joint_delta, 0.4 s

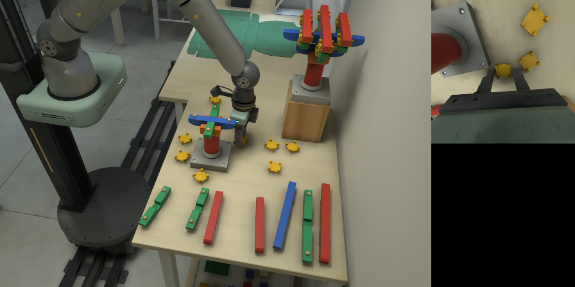R joints 3 46 1 97 -1 37 6, 586 -21 781, 0 0 -100, 12 99 0, 44. Torso joints 486. Base. Camera 663 -810 1524, -14 70 -70, 98 20 1

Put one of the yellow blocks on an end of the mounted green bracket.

R499518499498500483500500
